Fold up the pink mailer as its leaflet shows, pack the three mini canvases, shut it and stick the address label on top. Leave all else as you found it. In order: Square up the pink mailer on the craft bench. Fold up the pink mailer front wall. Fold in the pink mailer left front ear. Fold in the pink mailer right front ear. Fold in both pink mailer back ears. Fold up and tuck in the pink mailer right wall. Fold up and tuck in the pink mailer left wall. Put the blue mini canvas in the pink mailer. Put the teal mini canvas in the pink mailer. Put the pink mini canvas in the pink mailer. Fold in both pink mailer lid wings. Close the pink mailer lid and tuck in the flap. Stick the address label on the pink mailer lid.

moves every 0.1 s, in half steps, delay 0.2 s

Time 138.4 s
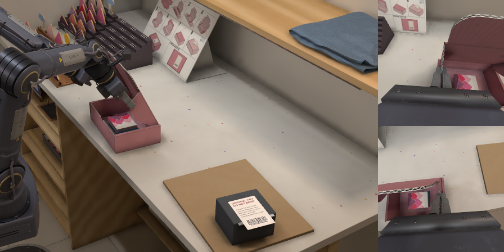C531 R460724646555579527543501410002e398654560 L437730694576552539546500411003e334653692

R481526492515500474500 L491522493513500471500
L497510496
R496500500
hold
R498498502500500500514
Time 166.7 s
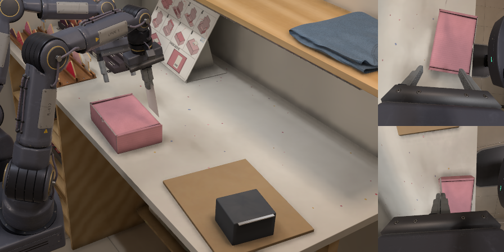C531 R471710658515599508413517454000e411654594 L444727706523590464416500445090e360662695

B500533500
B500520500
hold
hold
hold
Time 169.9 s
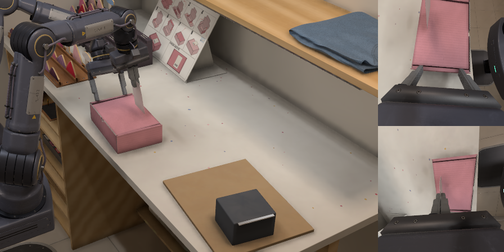C531 R463718670515599508413517454000e402654606 L439744697524585454411500454090e355663708

R478536489
R471530483
R467528480
R469528481
R469530483
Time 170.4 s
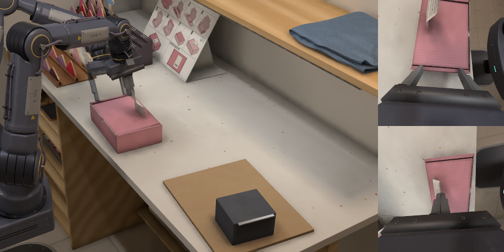C531 R457726667515598508413517454000e400653603 L439744697524585454411500454090e355663708

R471530485
R476532488
R482532490500500500510
R489524493500500500508
R493516494500500500512
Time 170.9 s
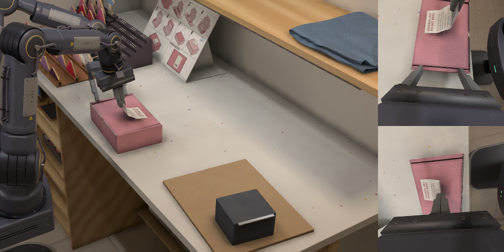C531 R451735664515598508413517454000e397652599 L439744697524585454411500454090e355663708

R497512497
R497510497500500500516
R495512497
R493512494500500500504
R487512493500500502500
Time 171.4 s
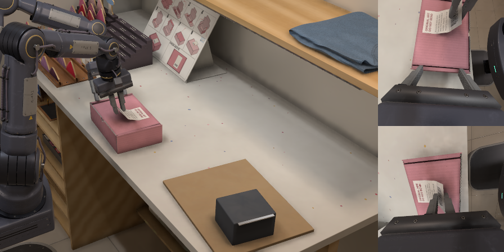C531 R450739663515598508413517454016e397652600 L439744697524585454411500454090e355663708

R482510490499500504500
R474508486497500503500
R471506483497500505504
R467504482497500505500
R467504482496500507500
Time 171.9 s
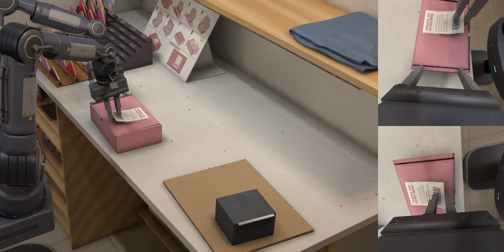C531 R445741660512599507412514454023e396651598 L439744697524585454411500454090e355663708

R476502487 L497512497
hold
hold
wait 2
R523492509500500502500
R547488521497500505500
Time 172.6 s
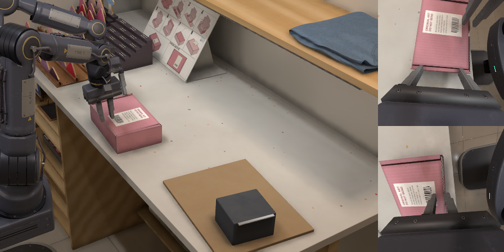C531 R440742658509599505412510454023e396651596 L439744697524585454411500454090e355663708

R557492527496500509500
R555500527496500509500
R548508523496500507500
R541514519
R524520512500500502500
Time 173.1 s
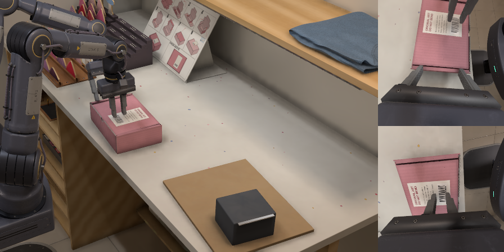C531 R452741664503600502411504454023e403655608 L439744697524585454411500454090e355663708

R507520504
R500514500
R498504498
R498494498
R498484498500500500531
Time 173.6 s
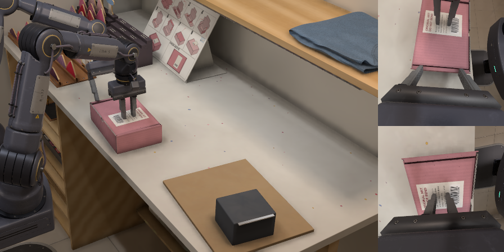C531 R457744666502600501411502454023e406657612 L439744697524585454411500454090e355663708

R498482500
R498486500500500502540
R500492498497500503540
R500494498497500503540
R498498500500500502534
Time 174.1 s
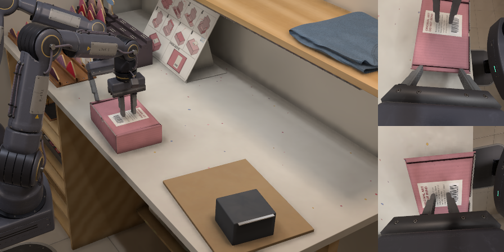C531 R456741666501600501411501454041e406657612 L439744697524585454411500454090e355663708

R498502500500500502500
R498506498
R500510498500500502500
R498514498
R498518500
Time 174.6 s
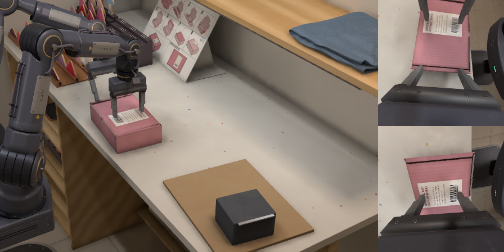C531 R456742666499600499411499454082e407657612 L439744697524585454411500454090e355663708

R498512500503500497500
R498508500504500493500
R498508500504500493500
R498506500504500493500
hold
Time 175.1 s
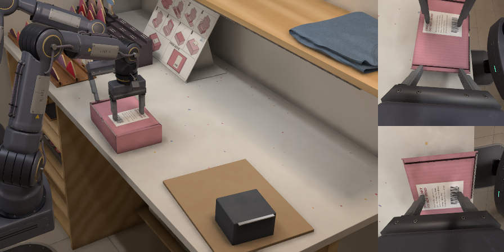C531 R456744666502600501411502454082e406657612 L439744697524585454411500454090e355663708

hold
hold
R498484500 L497488497
R499458496502500498506 L494464499502500500506
R498436481 L484438507
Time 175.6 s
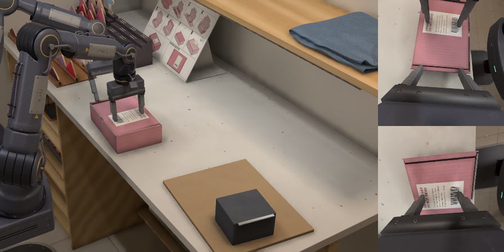C531 R456744666504600502411505454082e405656611 L439744697524585454411500454090e355663708

R498428463500500498517 L468428515502500500513
R496424444 L453424528
R497422430500500498528 L443422536500500500507
R496422425 L436422537
R498426428 L439426535
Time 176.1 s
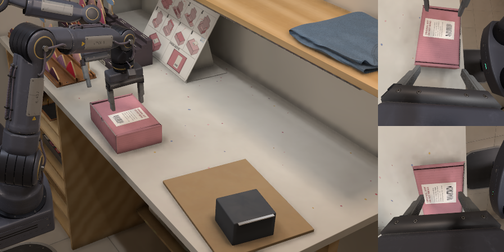C531 R456729659505600503412506454094e402653600 L433730701524586455411500454103e347660705

R498454454 L462454522
L484482509
R498500498 L498500500
R498500500
hold
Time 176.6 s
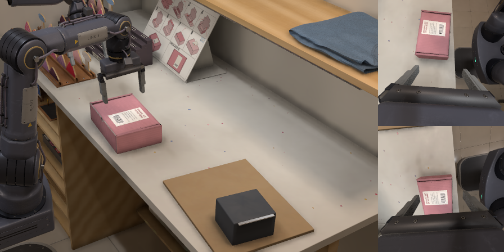C531 R456715646506600503412507454110e401651585 L422716708524586454411500454110e337657702

hold
hold
R498500500 L499500496
hold
L498498498
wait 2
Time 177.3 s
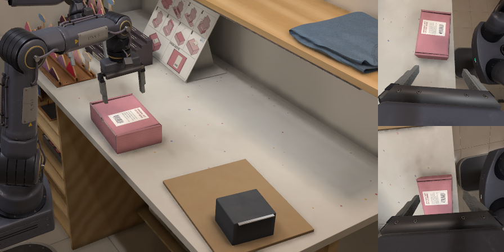C531 R456715646506600503412507454110e401651585 L422716708524586454411500454110e337657702

hold
hold
hold
hold
hold
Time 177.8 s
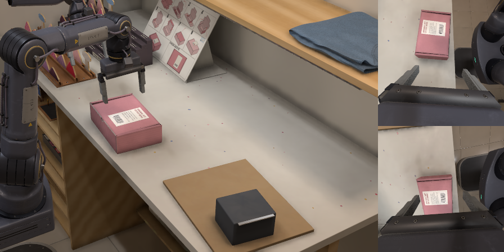C531 R456715646506600503412507454110e401651585 L422716708524586454411500454110e337657702

hold
hold
hold
hold
hold
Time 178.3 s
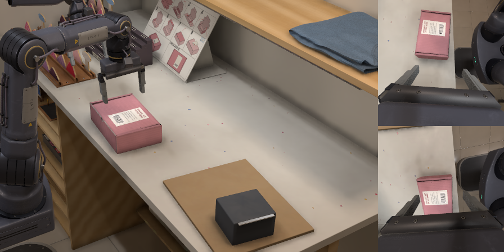C531 R456715646506600503412507454110e401651585 L422716708524586454411500454110e337657702

done
